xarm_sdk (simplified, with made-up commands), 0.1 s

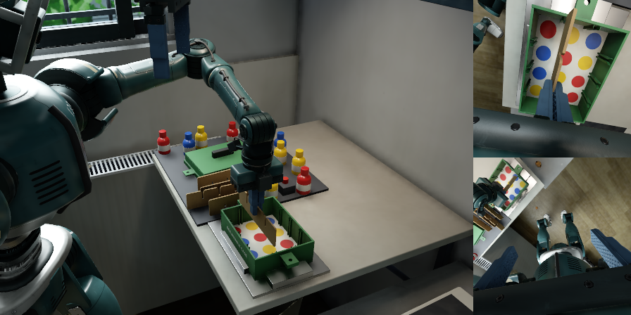R 351 -25 1410, 0 0 -100, 0 -100 0, 110. L 459 195 985, 0 0 -100, 85 52 0, 2. Base. Camera 529 -637 1597, -12 86 -49, 99 13 -1
right.set_servo_cartesian([351.3, -25.3, 1409.9, -180.0, 0.0, 0.0])
right.set_gripper_position(850)
left.set_servo_cartesian([458.7, 195.0, 984.8, 180.0, 0.0, 121.4])
left.set_gripper_position(16)
base.move(0.0, 0.0, 0.0)

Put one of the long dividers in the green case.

left.set_servo_cartesian([458.7, 193.5, 975.7, 180.0, 0.0, 121.5])
left.set_gripper_position(0)
base.move(-0.2, -0.1, 0.0)
